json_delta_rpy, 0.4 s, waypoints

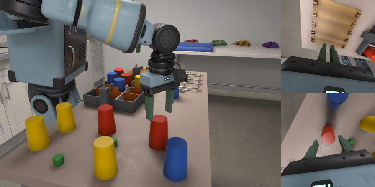R 481 -429 114, 0 0 -100, -70 -71 0, 66. L 331 334 155, 0 0 -100, -18 -98 0, 13. Base. Camera 483 -963 386, -10 92 -37, 99 10 -1

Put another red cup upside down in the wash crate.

{"right": {"position": {"x": -1.1, "y": 0.7, "z": -35.6}, "rotation": {"roll": -0.1, "pitch": -0.1, "yaw": -0.5}}, "left": {"position": {"x": 0.0, "y": 0.0, "z": -0.2}}, "base": {"forward": -0.1, "left": 0.0, "turn_left": 0.0}}
